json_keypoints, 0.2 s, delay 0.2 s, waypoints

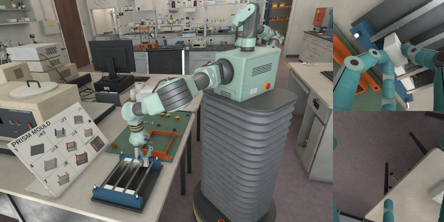R 285 -299 373, 0 0 -100, 72 70 0, 142, tips 0 -82 147, 71 41 147, -71 41 147. L 94 576 94, -8 -7 -99, -63 77 0, 11, tips 0 28 146, 6 -3 145, -5 -3 145. Base. Camera -598 861 692, 76 -47 -44, -55 -84 -6
{"right": {"points": [284.8, -299.1, 492.7, 226.5, -355.7, 372.8, 342.7, -242.6, 372.6], "thumb": [0.0, -81.8, 146.7], "index": [70.7, 40.8, 146.7], "middle": [-70.7, 40.8, 146.7]}, "left": {"points": [103.6, 584.3, 213.3, 84.3, 588.1, 94.0, 103.9, 564.2, 94.0], "thumb": [0.0, 27.7, 146.1], "index": [5.7, -3.1, 145.5], "middle": [-5.3, -3.0, 145.3]}, "base": [0.0, 0.0, 0.000]}

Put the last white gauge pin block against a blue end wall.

{"right": {"points": [284.2, -300.2, 492.6, 226.2, -356.5, 372.4, 342.4, -243.4, 372.8]}, "left": {"points": [92.4, 575.2, 190.7, 81.6, 585.0, 70.6, 100.6, 561.8, 70.8], "thumb": [0.0, 12.8, 140.1], "index": [-10.8, 6.6, 133.7], "middle": [11.4, 6.8, 133.8]}, "base": [0.1, -0.2, -0.001]}
